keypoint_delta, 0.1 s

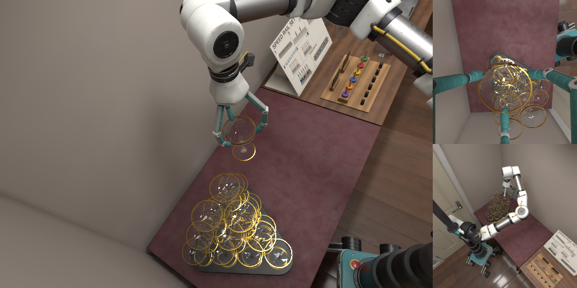R -59 573 398, 0 100 0, 39 0 -92, 80, tips 0 -46 199, 40 23 199, -40 23 199. Base. Camera 1069, -17 83 53, 98 20 0

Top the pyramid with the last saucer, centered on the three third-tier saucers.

R476485442504500485493500512t500514498i479488496m521488496 B500500500
